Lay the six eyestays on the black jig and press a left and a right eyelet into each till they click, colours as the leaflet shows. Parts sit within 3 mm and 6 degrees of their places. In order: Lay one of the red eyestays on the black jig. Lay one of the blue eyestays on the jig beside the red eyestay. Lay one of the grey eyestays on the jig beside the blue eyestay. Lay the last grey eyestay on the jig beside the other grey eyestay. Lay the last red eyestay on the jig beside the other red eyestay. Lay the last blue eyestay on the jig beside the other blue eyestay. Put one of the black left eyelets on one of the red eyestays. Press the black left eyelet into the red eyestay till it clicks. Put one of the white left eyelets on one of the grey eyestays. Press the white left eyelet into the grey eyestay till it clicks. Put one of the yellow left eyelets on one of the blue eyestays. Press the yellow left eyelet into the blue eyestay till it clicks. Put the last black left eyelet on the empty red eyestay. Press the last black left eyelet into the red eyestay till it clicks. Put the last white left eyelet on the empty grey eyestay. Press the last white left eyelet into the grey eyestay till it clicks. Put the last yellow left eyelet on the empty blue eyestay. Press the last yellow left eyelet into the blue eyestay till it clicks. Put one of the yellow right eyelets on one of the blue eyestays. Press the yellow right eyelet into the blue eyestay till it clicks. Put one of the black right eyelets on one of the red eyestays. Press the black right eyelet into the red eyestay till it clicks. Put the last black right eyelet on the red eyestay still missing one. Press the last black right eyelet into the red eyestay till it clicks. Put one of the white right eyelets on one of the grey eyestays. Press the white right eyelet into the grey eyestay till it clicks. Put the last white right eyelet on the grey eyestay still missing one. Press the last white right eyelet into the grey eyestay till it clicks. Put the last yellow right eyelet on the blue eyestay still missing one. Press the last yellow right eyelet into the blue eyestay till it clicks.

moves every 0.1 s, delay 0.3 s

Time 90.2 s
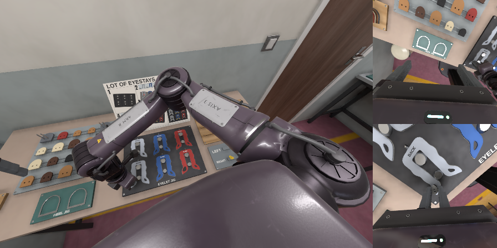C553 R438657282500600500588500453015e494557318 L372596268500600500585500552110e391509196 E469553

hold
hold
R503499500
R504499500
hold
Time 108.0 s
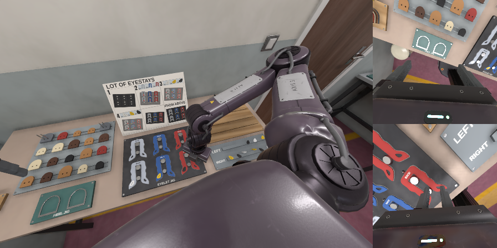C553 R513650307500600500588500453024e575550333 L372596268500600500585500552110e391509196 E469553

R549500517
R549500517e536511446
R549500518e526503452
R550500518e518494460
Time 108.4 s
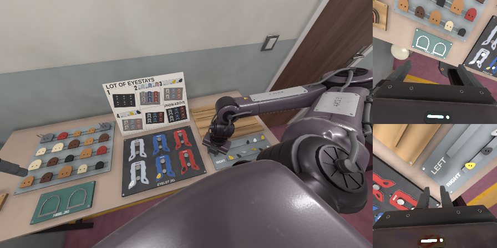C553 R535650316499600500588500453024e604555312 L371596268500600500585500552110e390509196 E469553

R549499518e512491467
R548500518e508495472
R547501518
R546503517500501500500
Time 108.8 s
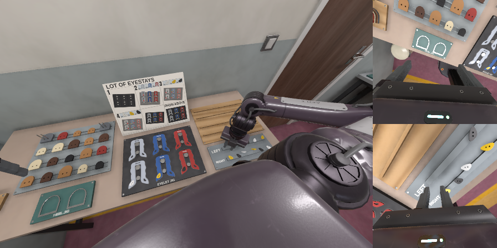C553 R556650324500600500588500453024e616557289 L371596268500600500585500552110e390509197 E469553

R539507513
R530510510
R519511506501500499500e501501500
R509510502e500502501
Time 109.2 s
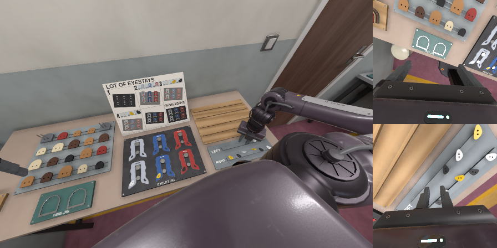C553 R578651332500600499588500452024e619555278 L371596268500600500585500552110e390509197 E469553

R503505501e499501503
R500501499e500501502
hold
hold
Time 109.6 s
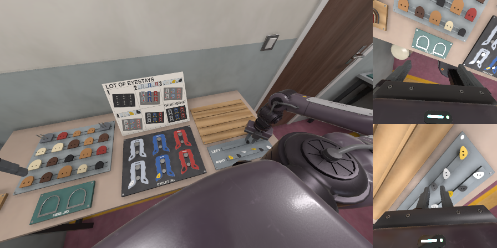C553 R587656336500600500588500452024e619555277 L371596268500600500585500552110e390509197 E469553

hold
hold
R499500499
R498499499
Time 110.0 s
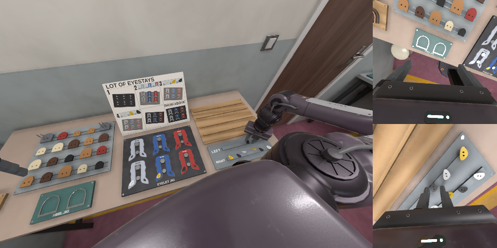C553 R587656336500600500588500452024e619555278 L371596268500600500585500552110e390509197 E469553

hold
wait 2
R500504499500501500500
R500507499500502500500
R500507499
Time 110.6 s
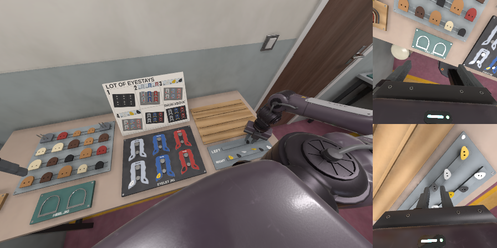C553 R586656336500600500588500452024e619555278 L371596268500600500585500552110e390509197 E469553

R500505498
hold
R500500499
R500500499500500500497
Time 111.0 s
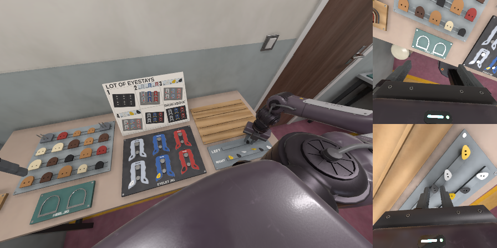C553 R586659336500600500587500450024e619555279 L371596268500600500585500552110e390509197 E469553

R500500499500500500496
hold
hold
R500499499500500500497
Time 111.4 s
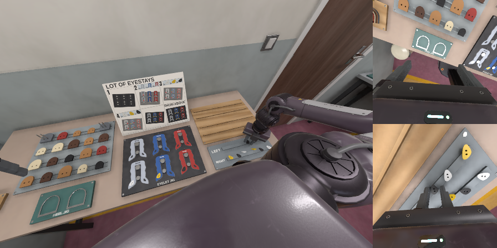C553 R586660336500600500587500450024e619555280 L371596268500600500585500552110e390509197 E469553

hold
R500499499500500500497
hold
hold
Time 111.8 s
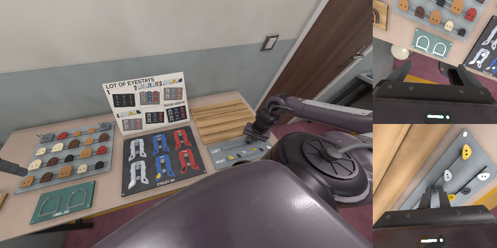C553 R587660336500600500587500450017e619555280 L371596268500600500585500552110e390509197 E469553

hold
R499491499501500500492
R496484499501500500492
R485481498500500500492
R472481497
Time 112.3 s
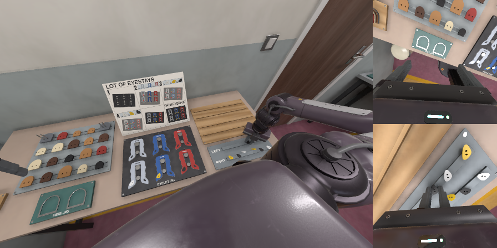C553 R586659336500600500587500450015e619555280 L371596268500600500585500552110e390509197 E469553

R459486497
R450492497
R447497496
R447499496500499500500
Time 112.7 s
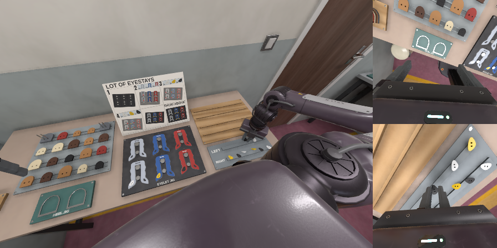C553 R577651335500600500587500450015e619554280 L371596268500600500585500552110e390509197 E469553

R448499496
R447499496
R447499496500500501500
R446499496e463500547
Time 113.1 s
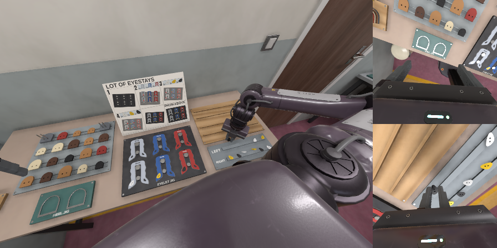C553 R554650334501600500587499451015e614555296 L371596268500600500585500552110e390509197 E469553

R447499496e457499544
R447499497e452498541
R447500496
R447499496
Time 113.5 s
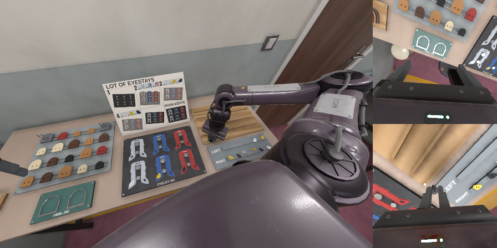C553 R530650333500600500587500451015e600557316 L371596268500600500585500552110e390509196 E469553

R448501496500499500500
R450503496
R458508497
R469513498
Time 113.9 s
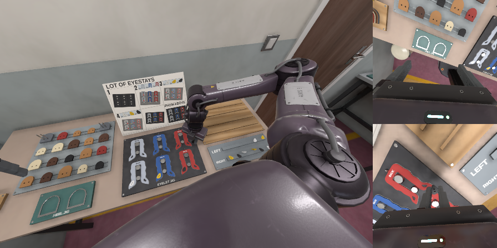C553 R506651331500600500587500451015e578556332 L372596268500600500585500552110e391509196 E469553

R481513499
R492512499
R499507499
hold
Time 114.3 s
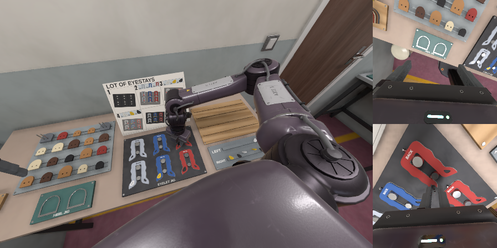C553 R489655330501600500588499452015e559559338 L372596268500600500585500552110e391509196 E469553

hold
hold
hold
hold
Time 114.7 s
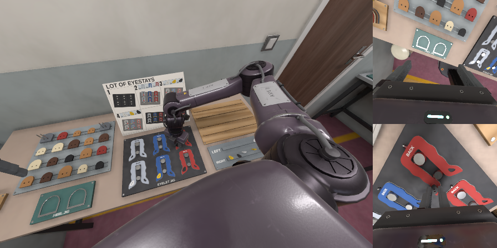C553 R488658330500600500588500452015e556561338 L372596267500600500585500552110e391509196 E469553

R502500500
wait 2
R502499499
hold
R501499500
R501501500
